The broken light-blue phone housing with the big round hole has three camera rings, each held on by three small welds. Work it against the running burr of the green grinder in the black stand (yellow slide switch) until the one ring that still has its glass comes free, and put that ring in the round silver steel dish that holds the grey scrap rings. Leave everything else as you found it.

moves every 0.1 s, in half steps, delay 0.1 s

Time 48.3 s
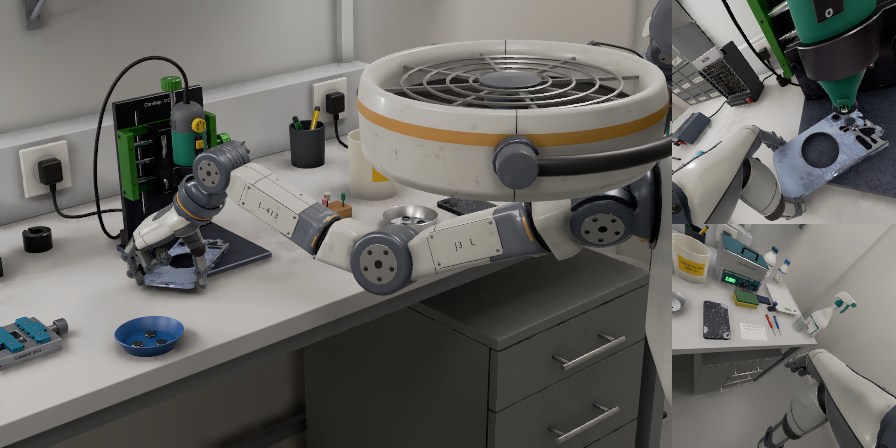C521 R606628641500600501510500599096t515488623i521606624m504606625r487607622l472604602e670587603 L435664619502599512596502471076t517496624i523403627m506406625r490457556l478459551e512638572

hold
L501502499t497480499i500504501
hold
hold
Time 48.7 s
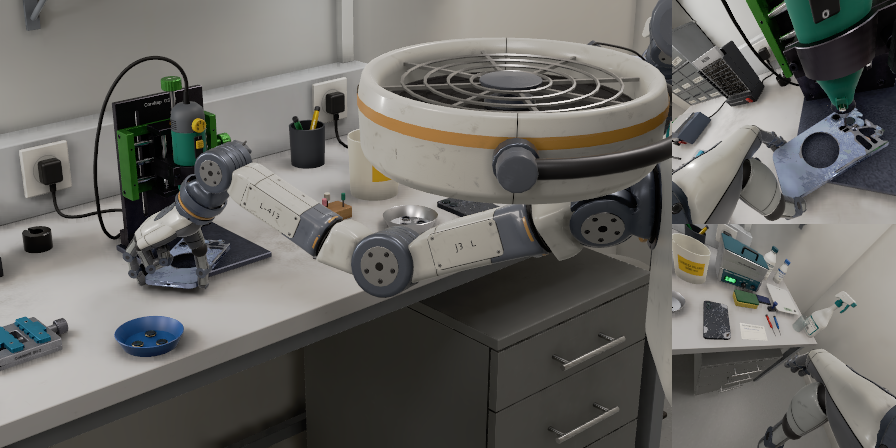C521 R606628641500600501510500599096t515488623i521606624m504606625r487607622l472604602e670587603 L435664619502599512596502471076t517496624i524403627m506406625r490457556l478459551e512639572

L501500499
hold
hold
hold
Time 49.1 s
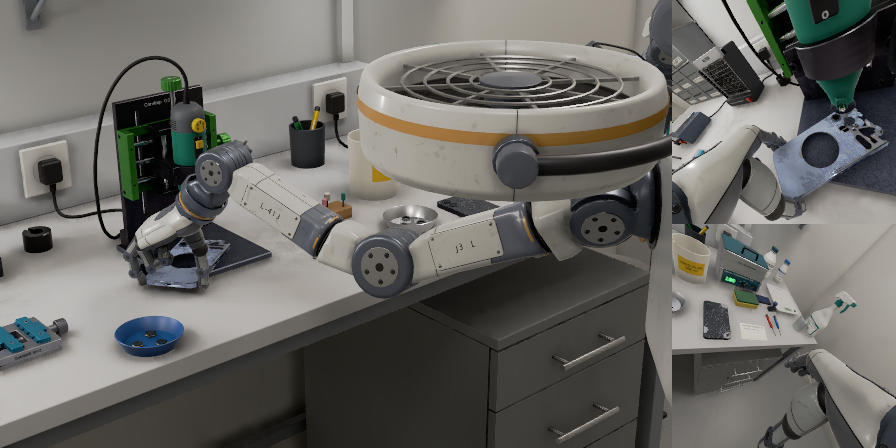C521 R606628641500600500510500599096t515488623i521606624m504606625r487607622l472604602e670587603 L436664619501599512596502471076t517496624i524403627m506406625r490457556l478459551e512639572

L501502499
hold
Lt496480499
hold
